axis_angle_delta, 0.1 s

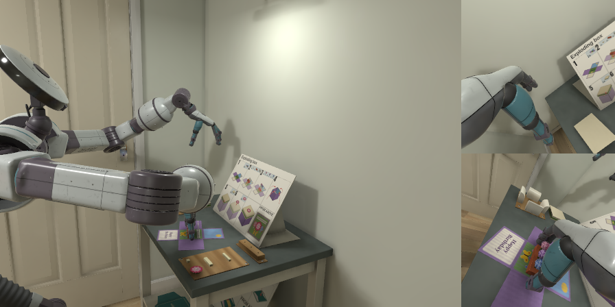R 659 -25 826, 1 2 -100, 21 98 2, 96, tips 21 0 153, 34 116 155, 9 116 154. L 834 370 1098, 0 0 -100, -100 0 0, 119, tips 22 14 152, 30 -130 154, 6 -130 154. Base. Camera 351 -1244 1400, 35 91 -21, 93 -36 2

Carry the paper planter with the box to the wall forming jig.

right position: 0.0 0.0 0.0; rotation: -0.09 -0.99 -0.11 0.1; gripper: 9.4; thumb: 0.0 0.2 0.0; index: 0.0 -0.2 0.0; middle: 0.0 -0.2 0.0
left position: 0.0 0.0 0.0
base: 0.0 0.0 0.0
